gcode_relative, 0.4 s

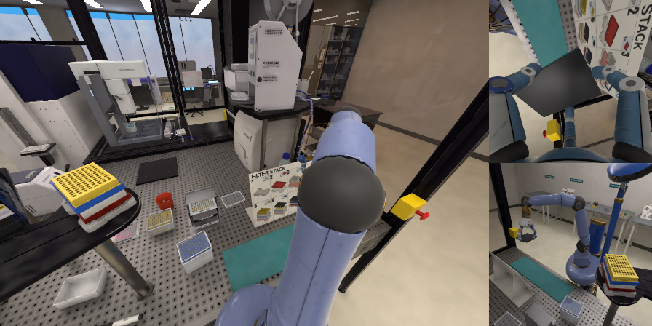R 366 -320 362, 18 -5 -98, 72 -67 17, 90, tips 0 -58 146, 40 21 146, -49 27 146. Base. Camera 22 117 765, 76 -31 -57, -38 -92 0

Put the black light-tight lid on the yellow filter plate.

G91 G1 X12.8 Y83.4 Z70.7 A1.2 B-1.5 C5.8 S75.4
M100 (thumb) -1.0 -0.4 0.6
M100 (index) 1.1 0.1 0.7
